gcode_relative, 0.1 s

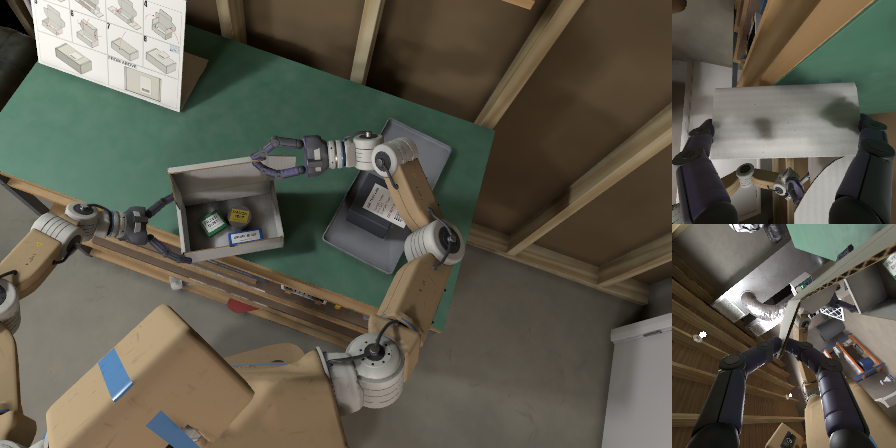R 506 -195 266, 18 98 -8, -59 4 -81, 0, tips 0 -9 146, 0 5 145. L 485 3 42, -7 -84 -53, 100 -8 0, 126, tips 0 86 138, 0 -83 140. Base. Camera -7 -122 1230, 32 -18 -93, -28 -96 9

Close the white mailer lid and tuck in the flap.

T1 G91 G1 X-1.9 Y0.1 Z-7.4 A-0.7 B-8.1 C0.1 S0.0
T2 G91 G1 X0.5 Y-0.3 Z-0.3
